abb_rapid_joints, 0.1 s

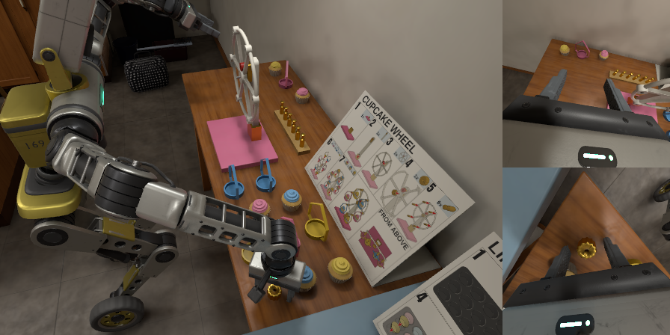R joints -48 123 8 67 -48 63 -71, 430 -563 16, 0 0 -100, -81 59 0, 62. L joints 146 60 -117 122 -106 72 64, 484 255 301, 81 8 -58, 5 -100 -7, 70. Torso joints 235. Base. Camera 274 -897 768, 21 69 -70, 96 -29 0
T_ROB_R: MoveAbsJ [-47.7,122.8,8.0,66.6,-48.1,63.1,-71.4], vmax, fine, tool0;
T_ROB_R: g_MoveTo 62.0;
T_ROB_L: MoveAbsJ [146.0,60.1,-116.7,122.4,-105.5,72.5,63.7], vmax, fine, tool0;
T_ROB_L: g_MoveTo 69.7;
Set_torso [235.3];
Set_base [0.0,0.0,0.0];

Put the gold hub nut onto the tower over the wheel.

T_ROB_R: MoveAbsJ [-48.3,122.8,8.2,66.3,-48.0,62.9,-71.6], vmax, fine, tool0;
